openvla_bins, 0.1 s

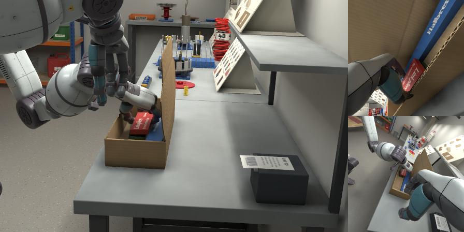R -145 -52 1032, -3 96 29, 23 -28 93, 56, tips 21 20 153, 30 96 155, 6 96 154. L -97 11 1458, 4 55 83, -100 1 5, 32, tips 21 -21 153, 22 -91 155, 9 -55 79. Base. Camera 1221, 4 -96 -29

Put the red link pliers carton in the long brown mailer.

128 128 128 128 128 128 121 128 128 128 128 128 128 128 128 128 128 128 128 128 128 128 69 128 128 128 128 128 128 128 128 128 128 128 128
